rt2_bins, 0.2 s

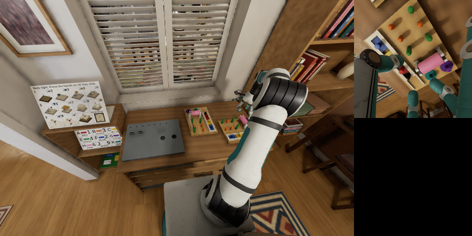R 550 -386 226, 0 0 -100, 1 -100 0, 55, tips 0 -36 147, 109 -35 133, 21 29 147, -21 29 147, -113 -37 129. Base. Head -8 48. Camera 20 174 814, 66 -9 -74, -14 -99 0

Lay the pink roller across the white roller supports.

1 128 128 128 128 128 128 166 128 128 128 128 128 128 128 128 128 128 128 128 128 128 128 128 128 128 128 128
